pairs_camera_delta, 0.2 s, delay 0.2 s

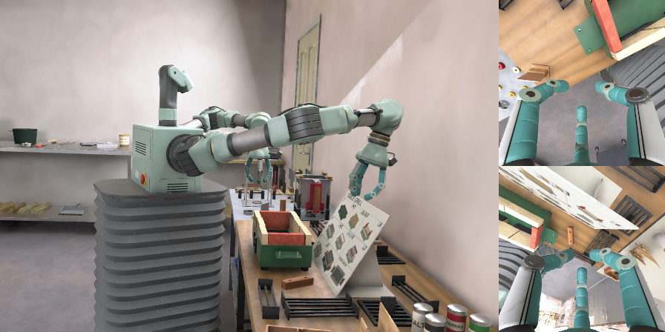R 324 79 1260, -30 95 11, 4 13 -99, 28, tips 0 -22 146, 19 11 147, -19 11 146. L 38 57 1824, -4 99 13, 7 13 -99, 47, tips 0 32 146, 27 -16 147, -27 -16 146. Base. Camera 517, 4 -99 -12

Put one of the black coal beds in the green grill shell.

R: position x=+53 y=-13 z=-117 rotation rx=+0.2 ry=+1.2 rz=-11.3 grip=+1 thumb thumb_x=+0 thumb_y=+0 thumb_z=+0 index index_x=+0 index_y=+0 index_z=+0 middle middle_x=-1 middle_y=+0 middle_z=+0 | L: position x=+0 y=+0 z=+0 grip=-1 thumb thumb_x=+0 thumb_y=+1 thumb_z=+0 index index_x=+0 index_y=+0 index_z=+0 middle middle_x=+0 middle_y=+0 middle_z=+0 | base forward=+0 left=+0 turn_left=+0.0
